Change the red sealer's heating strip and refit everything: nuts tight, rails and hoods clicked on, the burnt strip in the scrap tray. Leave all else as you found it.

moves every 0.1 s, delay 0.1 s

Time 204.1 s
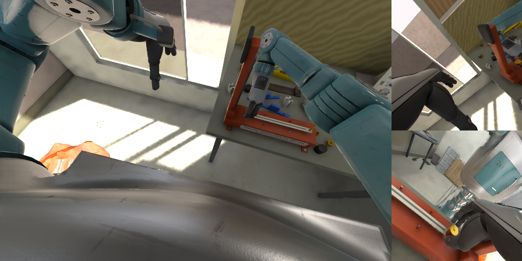C565 R552622326497600491463491408032t515523624i524570625m506570626e571561288 L481566320500600500477500403096t515512623i521394624m504394625e411548313

Rt500505500i500495500m500494499
hold
Rt500504500i500495500m500495500
Rt500499500i499495500m500496500
Ri500495500m500496500
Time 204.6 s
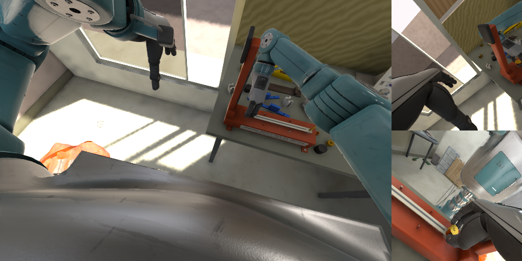C565 R552622326497600491463491408023t515526624i524565625m506565625e571561288 L481566320500600500477500403096t515512623i521394624m504394625e411548313

Ri500495500m500496500
Rt500501500i500499500m500501500
Rt500505499i499499499m500499499
R500500501t500509498i499497498m500497498
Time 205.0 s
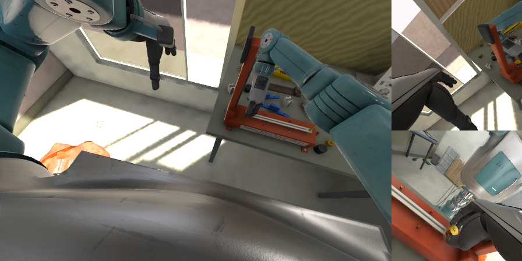C565 R552622326497600491463491407021t515525624i524561626m506562625e571561288 L481566320500600500477500403096t515512623i521394624m504394625e411549313

R500500501501501500500t501511497i499495498m500495498
R500500500501517500500t501509498
R500501500500540500500e548515481
R500500500500555500500
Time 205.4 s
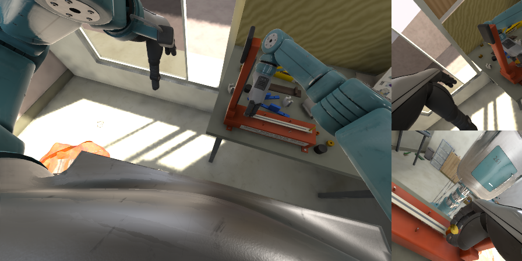C565 R552622326496600493448492415018t515528624i524561625m507561625e575563287 L481566320500600500477500403096t515512623i521394624m504394625e411548313

R500500500500559500500i499495499
R500500500500560500500
R500500500500560501500
R500500500501558501500e541512451
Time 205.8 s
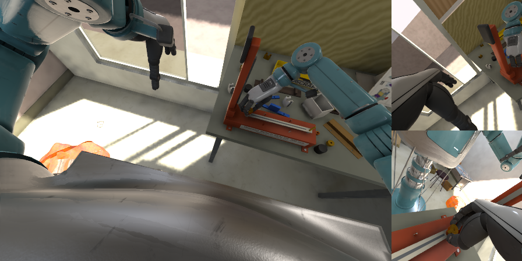C565 R552622326493600498402493484018t515528624i524561625m507561624e599572271 L481566320500600500477500403096t515512623i521394624m504394625e411548313

R500500500501554501500
R499500499501551501500e519510463
R499500499500550501500e502524466
R499500500500550501500e491530473
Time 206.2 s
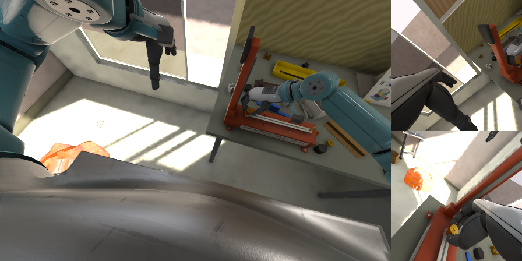C565 R552622326494600505419492558018t514528624i524561625m507561624e613577253 L481566320500600500477500403096t515512623i521394624m504394625e411549313

R499500500500553500500
R499500501501556500500
R499500501501558500500
R500500501500559500500
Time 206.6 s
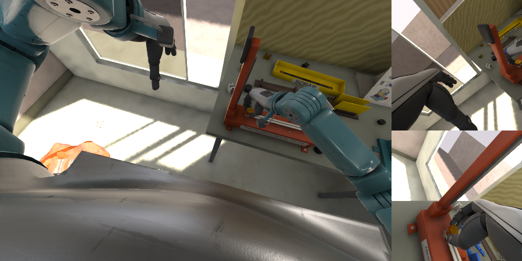C565 R552622326499600508484492598018t514528624i524560625m507561624e606589244 L481566320500600500477500403096t515512623i521394624m504394625e411549313

R500500501500560499500
R499500501500558499500t503509498
R499499500500539499500
hold
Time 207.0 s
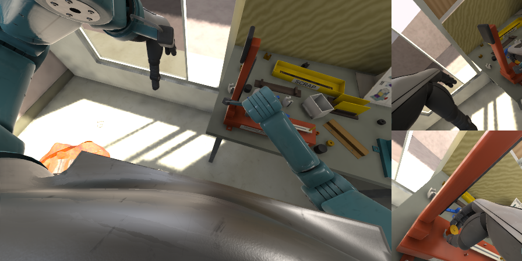C565 R553622326505600507561491579018t514527624i524560625m507561624e583601250 L481566320500600500477500403096t515512623i521394624m504394625e411548314

R499500500499503499500
hold
Rt502508498i499497499m499498499
R499500500500503500500t501503500i500499500m500499500
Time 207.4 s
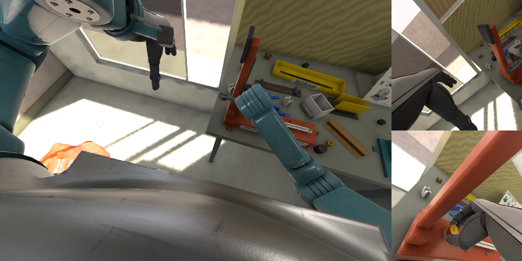C565 R552622326506600506566491575018t515527624i524560625m507561624e578601252 L481566320500600500477500403096t515512623i521394624m504394625e411548313

R500499500500506500500t500499500i500501500m500501500
R500500500500502500500t500498500i500501500
R500500500500494500500t500498500i500502500m500502500
R500501500499473500500t500498500i500502500m500502500e530496490
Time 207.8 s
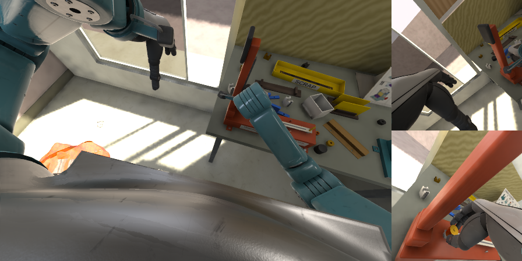C565 R552622326506600507568491573021t514526624i524561625m506562625e577601252 L481566320500600500477500403096t515512623i521394624m504394625e411548313

R501501500499453500500t500495500i500506500m500506500
R501500500501443500500t501497500i500507500m500507500
R500500499502441500500i500506500
R500500498504443501500t501501500e554466485
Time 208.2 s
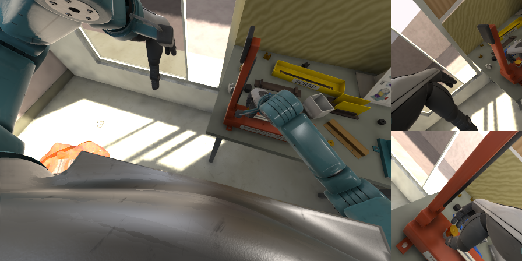C565 R552622327502600509508491599031t515522624i524568625m507568625e594597246 L481566320500600500477500403096t515512623i521394624m504394625e411548313

R500500498505445503500
R502500499504449504500i500501500
R503500500502454503500
R502499502501456502500
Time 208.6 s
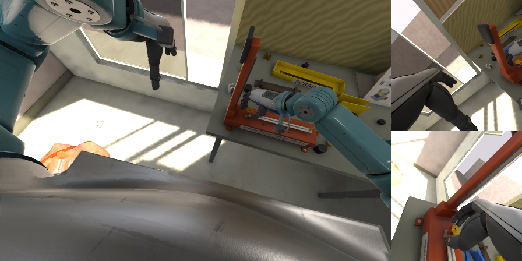C565 R552622326491599512437485576032t515523624i524570625m506570625e612583243 L481566320500600500477500403096t515512623i521394624m504394625e411549313

R501499502500454502500e491491529
R500499502500452501500
R499499501500448501500
R499499501500444500500
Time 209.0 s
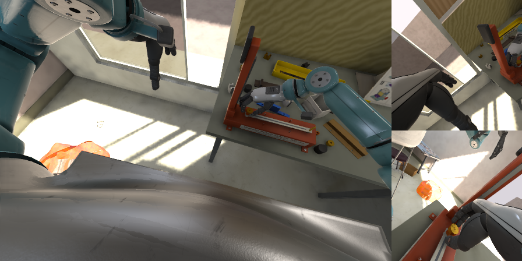C565 R552622326484599503403484519032t515523624i524570625m506570625e610577255 L481566320500600500477500403096t515512623i521394624m504394625e411548313

R499499501500441498500
R498499500502440495500
R498499499503440494500
R499500499503441495500
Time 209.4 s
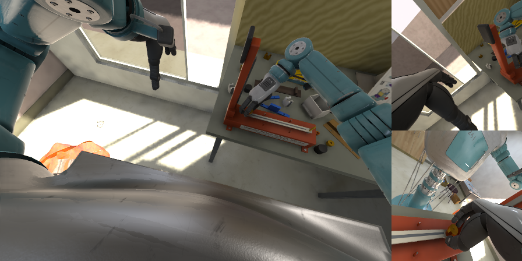C565 R552622326489599493422487439032t515523624i524570625m506570625e591569278 L481566320500600500477500403096t515512623i521394624m504394625e411548313

R500499500502454497500
R501499500501476498500
hold
hold
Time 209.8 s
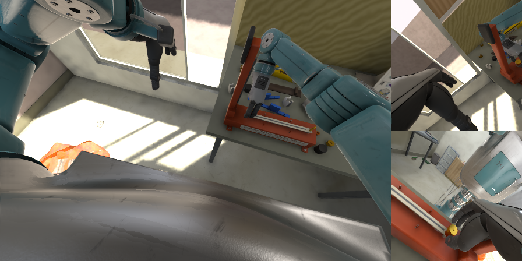C565 R552621326496600492463491407032t515523624i524570625m506570625e571562288 L481566320500600500477500403096t515512623i521394624m504394625e411548313

hold
R499500500500500499500t500505500i500495500m500496500
R500500500
Ri500495500m500496500
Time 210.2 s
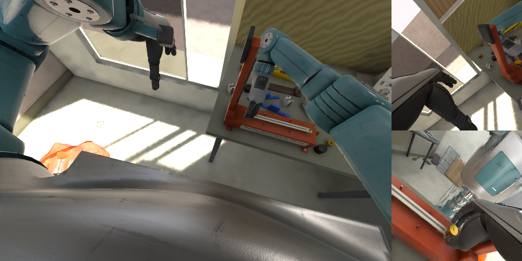C565 R552622326497600492464491407028t515525624i524568625m506568625e571561288 L481566320500600500477500403096t515512623i521394624m504394625e411548313

Rt500504500i500495500m500496500
Rt500499500i500495500m500496500
Rt500498500i500495500m500496500
Ri500495500m500496500
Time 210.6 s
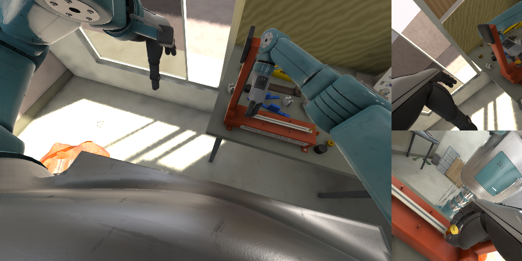C565 R552622326497600492463491407021t515527624i524562626m506563625e571561288 L481566320500600500477500403096t515512623i521394624m504394625e411548313

Ri499500500m500496500
Rm500498500
Rt501505499i499497499m500499499
Rt501509498i500494498m500497498
hold
R500501501500513500500
R500501501501536500500i499495499e544508485
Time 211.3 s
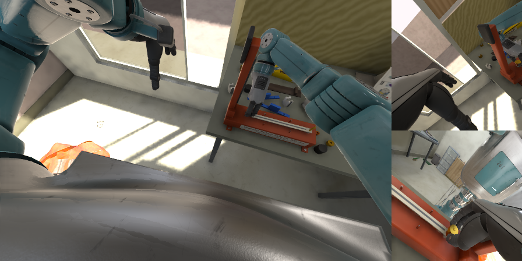C565 R552622326497600492462491408018t515528624i525560625m507561625e571561288 L481566320500600500477500403096t515512623i521394624m504394625e411548313

R500501500501553500500
R500501499500559501500i498493498m499496499
R500501500500560501500t501508499
R500501500500561500500t501509498i498493498m500496499
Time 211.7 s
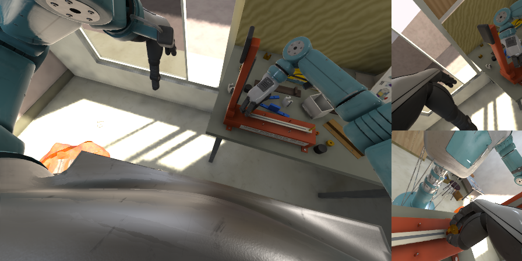C565 R552622326493600496409492459018t515528624i524560626m506561625e593568277 L481566320500600500477500403096t515512623i521394624m504394625e411549313

R501501500500559501500
R501501500501557501500
R499501500501554501500e520516458
R499501500501552501500e503527463
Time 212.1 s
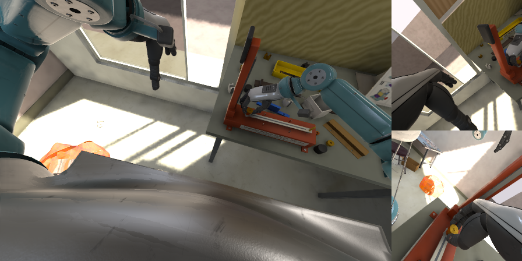C565 R552622326494600503409493541017t515528624i524560626m507561625e611574258 L481566320500600500477500403096t515512623i521394624m504394625e411549313

R500501500501551501500
R500501500501552500500e485530480
R500501500501555500500
R500501501501558500500
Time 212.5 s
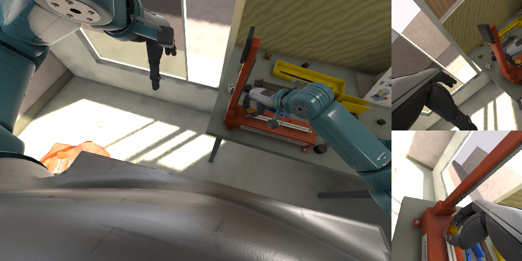C565 R552622326497600507461492592018t514528624i524560626m507561625e610585246 L481566320500600500477500403096t515512623i521394624m504394625e411548313

R500500501501560499500
R500500501501561499500
R500500500501559499500e440517523
R499500500500540499500t503510498i499495498
